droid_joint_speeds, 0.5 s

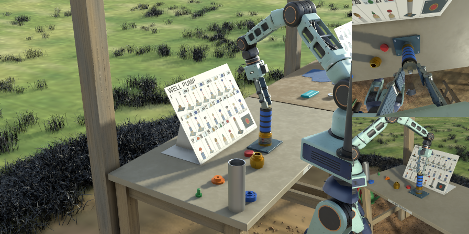R joints 2 45 -1 76 -10 76 -29, 543 -74 1013, -30 -17 -94, 51 -86 -1, 41. Torso joints 423. Base. Camera -872 1195 1656, 81 -46 -35, -51 -86 -4

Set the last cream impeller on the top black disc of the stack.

[0.01, 0.05, -0.03, -0.05, 0.08, 0.04, 0.16, 0.59, 0.000, 0.000, 0.000, 0.000]
